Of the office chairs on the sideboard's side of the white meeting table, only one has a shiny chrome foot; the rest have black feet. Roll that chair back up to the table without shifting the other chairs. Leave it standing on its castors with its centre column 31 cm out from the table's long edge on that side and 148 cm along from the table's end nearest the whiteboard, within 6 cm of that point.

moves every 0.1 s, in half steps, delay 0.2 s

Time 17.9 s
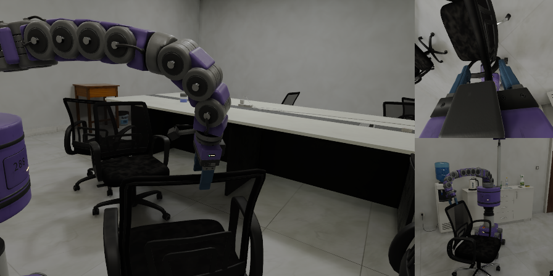C514 R501578425490594532525533409066e455490414

R496506503
R497500501
hold
hold
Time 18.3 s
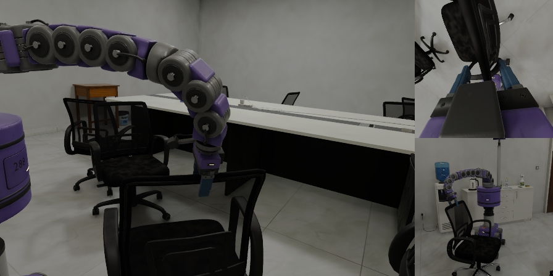C514 R500581426491594533525534410066e455492413

R499498502500500500460
R497498501500500500460
R497496501498500499460
R497496501498500499460
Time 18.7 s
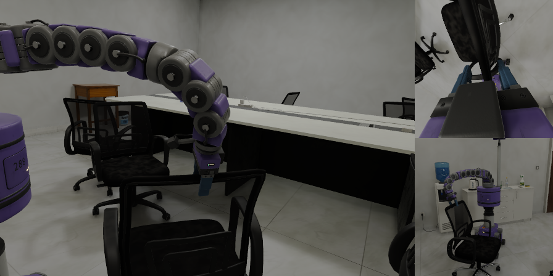C514 R500581426490594533525534410052e455492413

R499496502500500500460
R498498499500500500466
hold
R497496501
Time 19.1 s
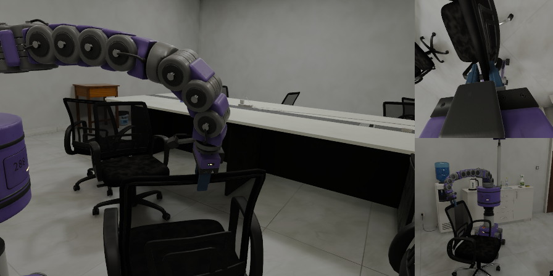C514 R501581426491594533525534409022e455492414

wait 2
R486496497500506500500
R472498494500512500500
R455498491500518500500
R446498491497522501500
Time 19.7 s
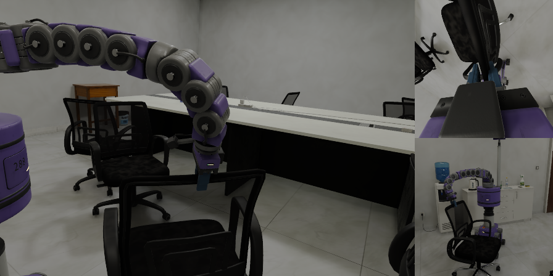C514 R499581426492594533523534409022e453489412

R434498492496526503500
R426498494498528504500
R421498498498528504500
R421498503497528505500
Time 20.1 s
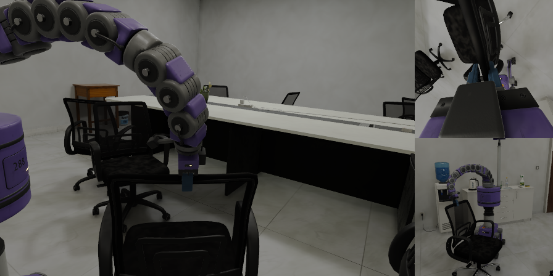C514 R487580424501594535505535406022e443477405

R423498508497528505500
R424500514497528505500
R424500522499528506500
R433500534501526507500
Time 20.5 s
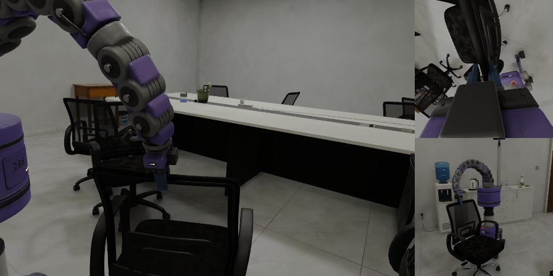C514 R473580424509593535486535408021e434471400

R447500555501524507500
R466500575499522506500
R489500587499514506500
R512500591499506506500
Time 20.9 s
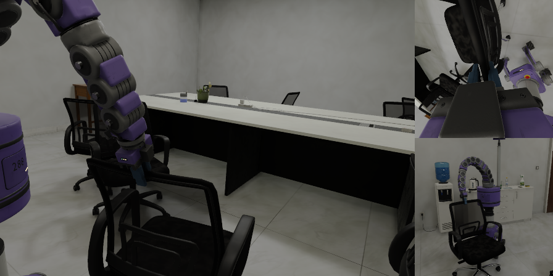C514 R459580433516593532463536414021e425466404

R528500586500498504500
R534498580
R531498565
R522498551
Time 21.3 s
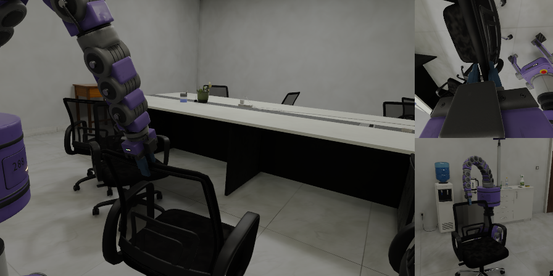C514 R462580451517594531457535417021e431466421

R515498535
R512498525
R507498513
hold
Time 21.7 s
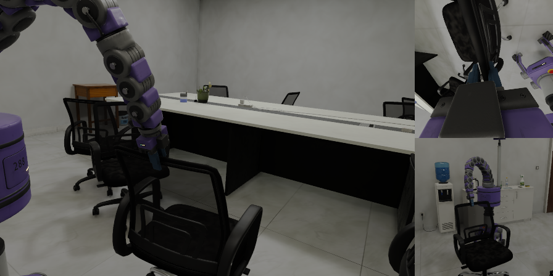C514 R467580461515594532457535417021e433467429

hold
hold
hold
B501501500
B504505500
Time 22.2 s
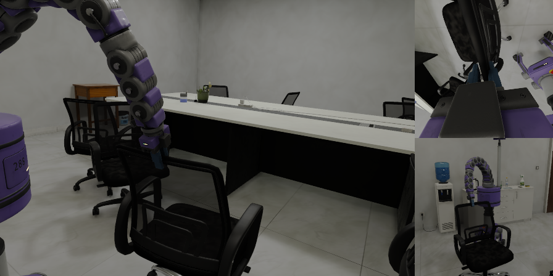C514 R468580463516594532458535416021e433467430

B509511500
B514517500
B519522500
B523528500
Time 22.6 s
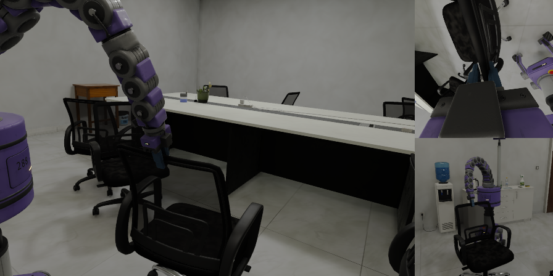C514 R470580466515594532459535416021e436467434

B527533500
B531536500
B535540501
R504498502 B538544501
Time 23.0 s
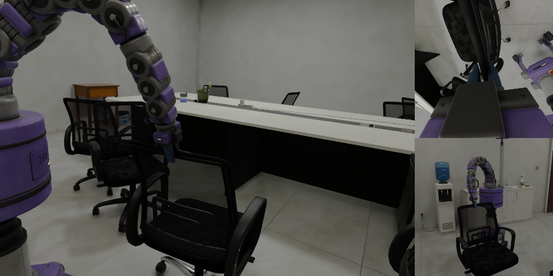C514 R476580480516594532458535416021e441467446

B540547500
B543550500
B544552500
B546554500
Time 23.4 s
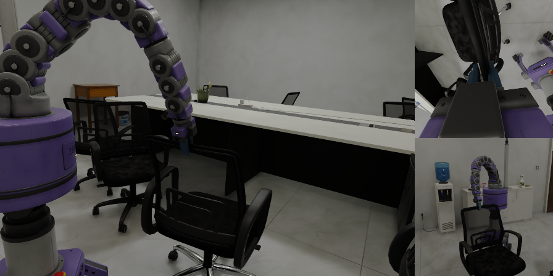C514 R490580507516594532458535416021e456467475

B546555500
B546554501
B546554501
B546553500
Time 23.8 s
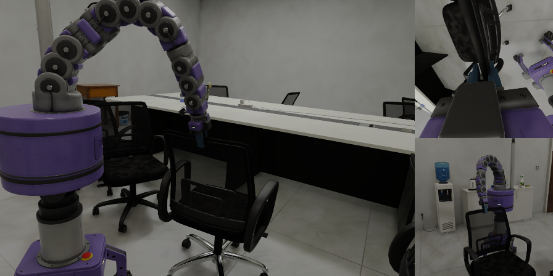C514 R504580535516594531456535417021e470467503

B544551500
B542550500
B539547500
B537543500
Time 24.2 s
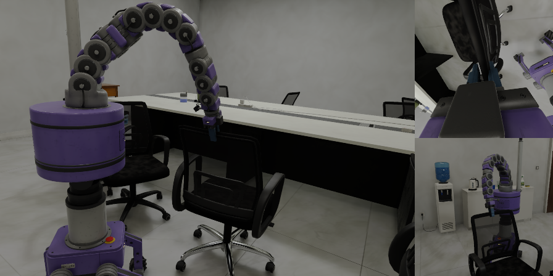C514 R518580562517594531455535418021e483467529

B534539501
B530535501
B526531500
B522526500
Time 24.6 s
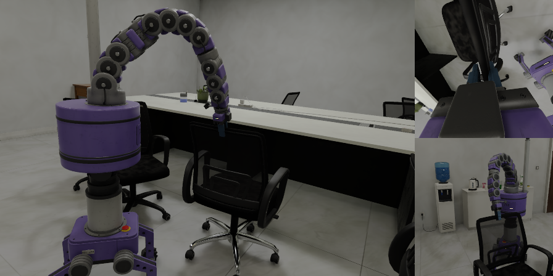C514 R529580583517594530454535418021e494467550

B517521500
B513516500
B509510500
hold
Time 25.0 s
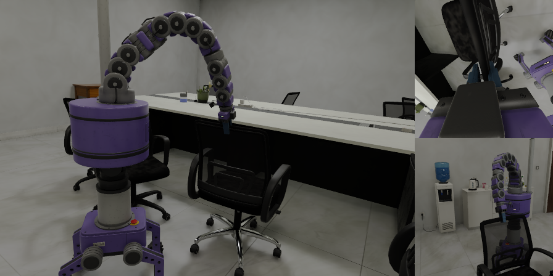C514 R534580594516594531454535418022e499467561

hold
hold
hold
hold
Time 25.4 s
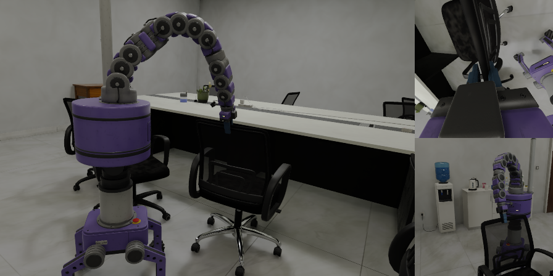C514 R535580595516594531455535418022e500467562

hold
R511496492500494500500
R527496483500486500500
R545496477498476499500
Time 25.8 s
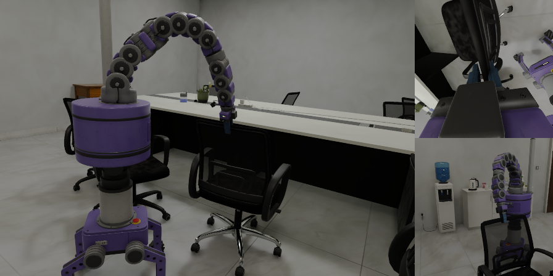C514 R536580595515594531456535417021e501467562

R555496478497474496500
R560496494496474495500
R564496517496478495500
R554496548496486495500
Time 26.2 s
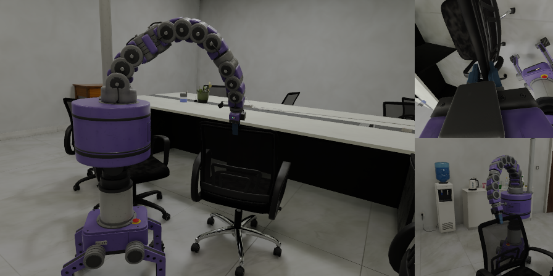C514 R547580590508593535471536411021e508472560

R539496570
R528496582
R524496581497502494500
R516496579497504494500
